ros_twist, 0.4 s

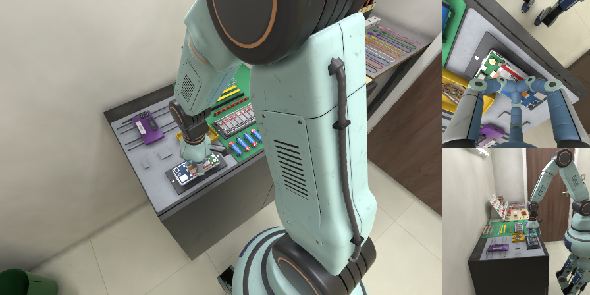R 358 26 38, -1 0 -100, -15 99 0, 0, tips 0 -7 133, 5 4 134, -7 4 133. Camera 28 169 644, 47 -33 -82, -57 -82 0

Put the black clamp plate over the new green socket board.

twist: {linear: {x: 0.220, y: 0.034, z: 0.002}, angular: {x: -0.01, y: -0.01, z: -0.54}}
gripper: {position: 0.033}
thumb: {thumb_x: 0.000, thumb_y: -0.054, thumb_z: 0.010}
index: {index_x: 0.059, index_y: 0.033, index_z: 0.010}
middle: {middle_x: -0.050, middle_y: 0.029, middle_z: 0.010}
